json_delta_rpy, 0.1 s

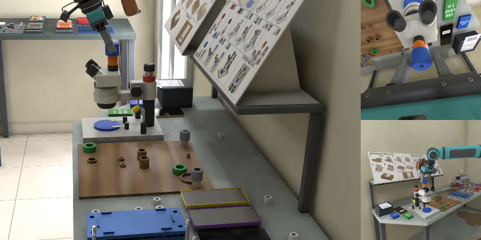R 654 236 273, 40 -13 -90, 32 95 0, 53. Camera 51 -1216 637, 47 81 -35, 87 -49 4

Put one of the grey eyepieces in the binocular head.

{"arm": {"position": {"x": -4.0, "y": 1.0, "z": 8.4}}}
